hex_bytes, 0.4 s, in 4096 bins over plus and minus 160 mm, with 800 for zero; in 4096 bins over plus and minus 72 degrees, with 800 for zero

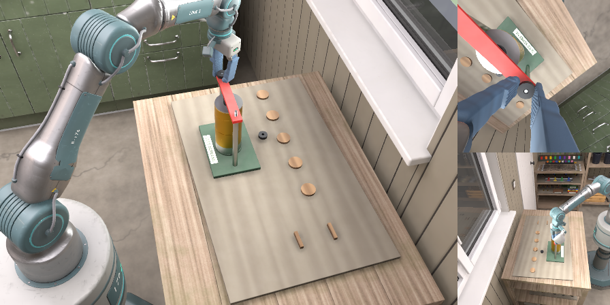R -29 928 1089, -4 100 5, -72 -7 69, 27. Base. Camera 1182, 0 77 64, 100 0 0

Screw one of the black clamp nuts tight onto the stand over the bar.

7917D87FE7FE7B4C80D82800800800
